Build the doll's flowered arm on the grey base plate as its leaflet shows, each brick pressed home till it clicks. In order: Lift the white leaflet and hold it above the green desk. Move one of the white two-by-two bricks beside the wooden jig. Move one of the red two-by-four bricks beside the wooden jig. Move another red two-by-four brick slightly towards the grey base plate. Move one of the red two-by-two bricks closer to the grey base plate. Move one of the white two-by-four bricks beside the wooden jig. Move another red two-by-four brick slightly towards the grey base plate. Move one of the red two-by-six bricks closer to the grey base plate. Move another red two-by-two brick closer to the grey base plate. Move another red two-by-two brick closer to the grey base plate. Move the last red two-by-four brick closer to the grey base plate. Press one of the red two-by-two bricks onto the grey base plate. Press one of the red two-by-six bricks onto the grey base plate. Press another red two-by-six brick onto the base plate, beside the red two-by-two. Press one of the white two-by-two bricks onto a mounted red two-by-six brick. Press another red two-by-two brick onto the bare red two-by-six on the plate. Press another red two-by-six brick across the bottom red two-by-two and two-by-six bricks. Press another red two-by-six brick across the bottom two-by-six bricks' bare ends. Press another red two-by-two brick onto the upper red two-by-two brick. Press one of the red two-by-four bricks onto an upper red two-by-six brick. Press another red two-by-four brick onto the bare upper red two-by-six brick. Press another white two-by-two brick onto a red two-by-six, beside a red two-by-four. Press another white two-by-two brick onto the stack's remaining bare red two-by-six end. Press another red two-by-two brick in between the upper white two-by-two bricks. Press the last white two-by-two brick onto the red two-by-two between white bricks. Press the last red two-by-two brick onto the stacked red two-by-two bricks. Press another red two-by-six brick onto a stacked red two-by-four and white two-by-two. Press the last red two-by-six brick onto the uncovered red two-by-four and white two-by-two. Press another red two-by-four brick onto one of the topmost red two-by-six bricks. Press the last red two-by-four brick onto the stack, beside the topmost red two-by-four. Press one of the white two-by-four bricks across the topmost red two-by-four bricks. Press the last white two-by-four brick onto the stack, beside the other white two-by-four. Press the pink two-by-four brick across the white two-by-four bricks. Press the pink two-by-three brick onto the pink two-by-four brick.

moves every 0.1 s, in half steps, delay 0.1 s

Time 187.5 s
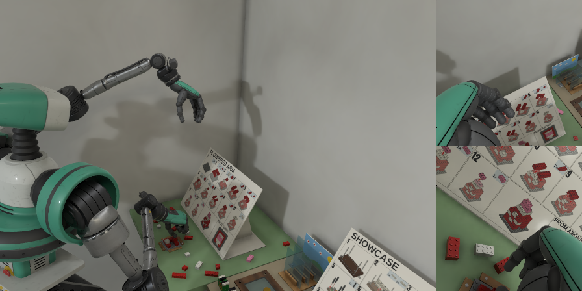C522 R470712530512599508587486547010t515531623i515567626m506543574r490540566l478540559e458683432 L480594537506594465409490460045t515483624i521423625m504423625r487423622l472420609e380584533

R502488501
R505486503t500493502
R508494502
R509514501t499500500
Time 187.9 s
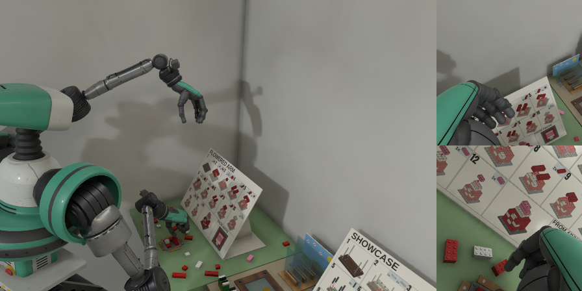C522 R471710531512599506587486547015t516525625i515567626m506543574r490540566l478540559e459683433 L481595538505593465409490460045t515483624i521423625m504423625r487423622l472420609e380584533

R505528499t500502499e504498493
R504528498
R505524499t500502500
R504506500
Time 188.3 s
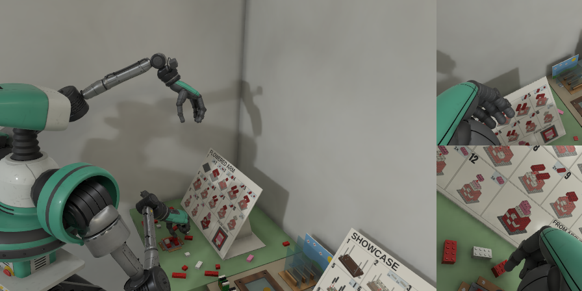C522 R471711531512599508587486547014t515526624i515567626m506543574r490540566l478540559e459683433 L480594537506594465409491460045t515483624i521423625m504423625r487423622l472420609e380584533

R502490501
R497488501t499501500
R490496497
R491518495
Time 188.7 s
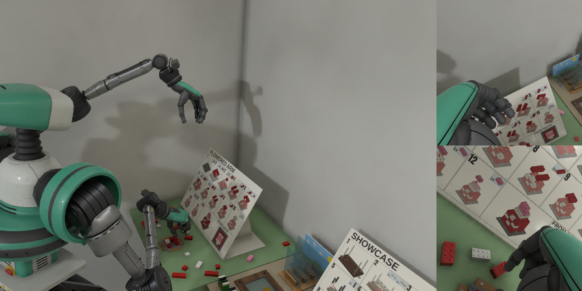C522 R472710531512599506587486547013t515527624i515567626m506543574r490540566l478540559e459683433 L481595538505593465409490460045t515483624i521423625m504423625r487423622l472420609e381584533

R498530496
R502526497
R504522498t500497501
R504504500t500495502
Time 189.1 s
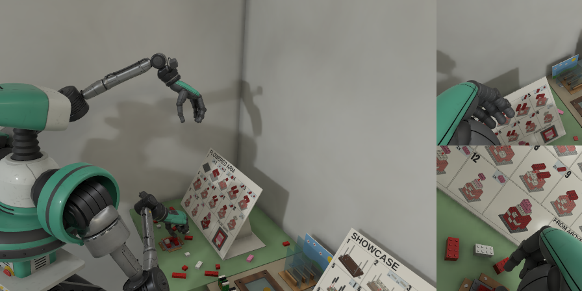C522 R470712530512599508587485547009t515531623i515567626m506543574r490540566l478540559e458683432 L480594537506594465409491460045t515483624i521423625m504423625r487423622l472420609e380584533

R503486502t499494502
R502472501t499493502
R501468498t499497501
R499478497t500501500
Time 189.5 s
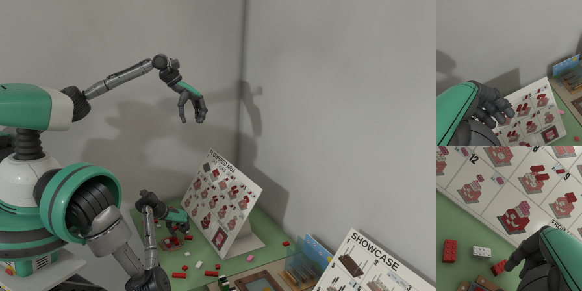C522 R471708530512599507587486547016t515525625i515567626m506543574r490540566l478540559e459683433 L481595538505593465409490460045t515483624i521423625m504423625r487423622l472420609e381584533

Rt500502499
hold
hold
R503492488499506502500t500498500i500502500
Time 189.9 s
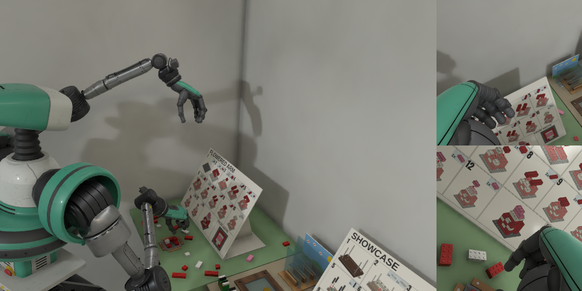C522 R471706530513599507587486547014t515527624i515567626m506543574r490540566l478540559e459683434 L481594537505594465409490460045t515483624i521423625m504423625r487423622l472420609e380584533

R504486470498512503500t500492500i500507500e506496487
R506490443499518506500t500487500i500513500
R509498419499526506500t500489500
R511506400498532508500
